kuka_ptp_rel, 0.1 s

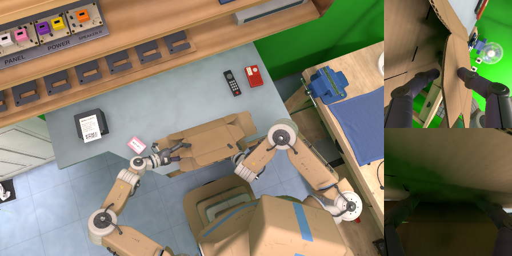R joints 102 -13 -128 115 -73 -54 121, 424 -42 896, 76 19 -63, -24 97 0, 87, tips 0 -52 146, 0 51 146. L joints 91 46 -126 94 7 36 -86, 420 111 949, 3 -93 -37, 43 -32 84, 25, tips 0 21 146, 0 -20 147. Torso joints 494. Base. Camera 239 173 2087, 23 -10 -97, -37 -93 1

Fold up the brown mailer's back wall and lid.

R: GRIP(71.6)
L: PTP_REL {A1 -2.33, A2 -0.09, A3 4.10, A4 -2.32, A5 0.08, A6 1.72, A7 8.89}
L: GRIP(20.7)
